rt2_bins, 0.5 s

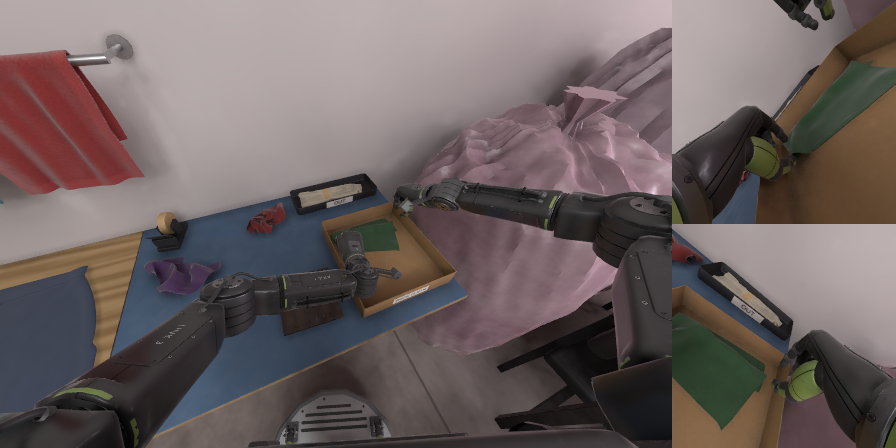R 647 -247 913, 21 4 -98, 93 31 21, 11, tips 15 29 124, 15 65 125, 7 44 74, -10 40 66, -21 39 59. L 569 -68 826, 52 20 -83, -85 7 -52, 13, tips 15 -27 124, 15 -67 125, 7 -44 74, -10 -40 66, -21 -39 60. Base. Head -3 46. Camera 105 -7 1424, 69 -3 -72, -5 -100 0

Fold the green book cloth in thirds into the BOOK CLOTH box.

0 128 128 128 128 128 128 227 128 128 128 128 128 128 128 128 128 128 128 128 128 128 128 131 128 119 128 128 128 221 128 128 128 128 128 128 128 128 128 128 128 128 128 128 128 128 128 128 128 128
